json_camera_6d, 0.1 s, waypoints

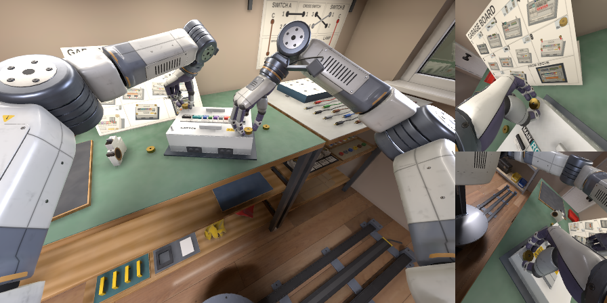R 60 -67 443, 0 75 66, -92 25 -29, 28, tips 15 25 125, 24 68 125, 6 68 126, -10 40 66, -21 39 60. L -160 -179 570, 0 75 66, 89 30 -34, 28, tips 15 -25 125, 24 -68 125, 6 -68 125, -10 -40 66, -21 -39 59. Base. Head -2 41. Camera 337, 0 -75 -66
{"right": {"position": [0.060, -0.067, 0.443], "rotation": [0.382, 0.611, -0.693, -0.924, 0.250, -0.289], "gripper": 0.028, "thumb": [0.015, 0.025, 0.125], "index": [0.024, 0.068, 0.125], "middle": [0.006, 0.068, 0.126], "ring": [-0.010, 0.040, 0.066], "little": [-0.021, 0.039, 0.060]}, "left": {"position": [-0.160, -0.179, 0.570], "rotation": [0.456, -0.590, 0.666, 0.890, 0.304, -0.340], "gripper": 0.028, "thumb": [0.015, -0.025, 0.125], "index": [0.024, -0.068, 0.125], "middle": [0.006, -0.068, 0.125], "ring": [-0.010, -0.040, 0.066], "little": [-0.021, -0.039, 0.059]}, "base": [0.000, 0.000, 0.000], "head": [-0.036, 0.720]}

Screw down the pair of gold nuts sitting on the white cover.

{"right": {"position": [0.061, -0.067, 0.444], "rotation": [0.376, 0.612, -0.696, -0.926, 0.249, -0.282], "gripper": 0.023, "thumb": [0.015, 0.029, 0.125], "index": [0.024, 0.065, 0.125], "middle": [0.006, 0.064, 0.126], "ring": [-0.010, 0.040, 0.066], "little": [-0.021, 0.039, 0.060]}, "left": {"position": [-0.161, -0.178, 0.572], "rotation": [0.458, -0.586, 0.669, 0.889, 0.302, -0.344], "gripper": 0.024, "thumb": [0.015, -0.029, 0.124], "index": [0.024, -0.067, 0.125], "middle": [0.006, -0.066, 0.125], "ring": [-0.010, -0.039, 0.066], "little": [-0.021, -0.039, 0.059]}, "base": [0.000, 0.000, 0.000], "head": [-0.024, 0.719]}
